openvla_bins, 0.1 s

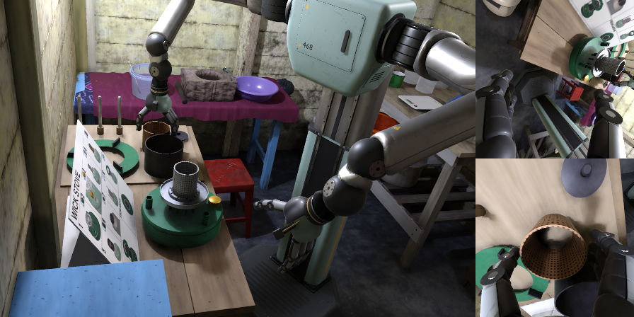R -293 -104 1550, -15 84 52, 98 18 -1, 112, tips 0 -66 145, 23 63 147, 0 64 147, -23 64 147. L 83 170 949, -47 44 76, -45 -86 22, 126, tips 0 76 145, 23 -74 146, 0 -74 147, -23 -74 146. Base. Camera 846, 14 -84 -52

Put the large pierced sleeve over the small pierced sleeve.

128 128 128 128 128 128 223 128 130 128 128 127 128 128 127 128 128 126 128 128 128 128 128 128 128 255 128 128 128 128 128 128 128 128 128 128 128 128 128 128 128
